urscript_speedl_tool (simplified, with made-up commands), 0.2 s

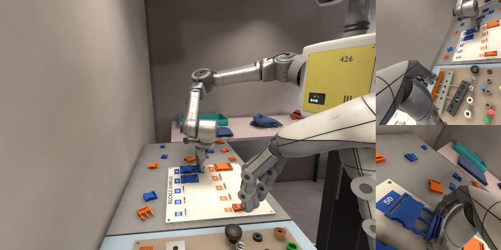R 44 399 830, -1 100 0, -5 0 100, 51, tips 13 15 134, 26 82 135, 7 82 135, -11 46 60. L 134 158 194, 0 100 0, 74 0 -67, 104, tips 9 10 133, 25 -112 135, 6 -113 135, -11 -113 131. Base. Camera 1224, -1 23 97, 100 4 0

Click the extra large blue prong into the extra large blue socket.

right: speedl(in_tool([0.082, -0.003, 0.003, 0.00, 0.00, 0.00]), a=5)
right: rq_move(165)
right: set_thumb([0.000, 0.000, 0.000])
right: set_index([0.000, 0.000, 0.000])
right: set_middle([0.000, 0.000, 0.000])
right: set_ring([0.000, 0.000, 0.000])
left: speedl(in_tool([0.000, 0.000, 0.000, 0.00, 0.00, 0.00]), a=5)
left: rq_move(0)
left: set_thumb([0.000, 0.000, 0.000])
left: set_index([0.000, 0.000, 0.000])
left: set_middle([0.000, 0.000, 0.000])
left: set_ring([0.000, 0.000, 0.000])
set_base([0.000, 0.000, 0.00])
